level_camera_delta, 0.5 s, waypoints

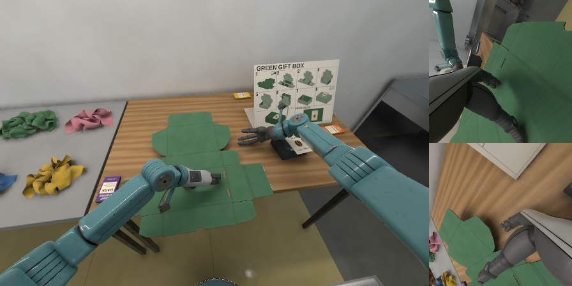R 118 503 509, -100 5 -6, 2 91 42, 96, tips 15 -12 123, 21 105 125, 4 106 125. L -47 566 324, -1 92 40, -99 5 -14, 96, tips 17 17 119, 21 -103 125, 4 -106 125. Base. Head -8 47. Camera 1360, 0 73 68, 100 0 0

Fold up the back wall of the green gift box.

R452505500500499500500t500500500i500501500m500500500 L495511498498500505496t498499500i505514503m499499500 B500500500
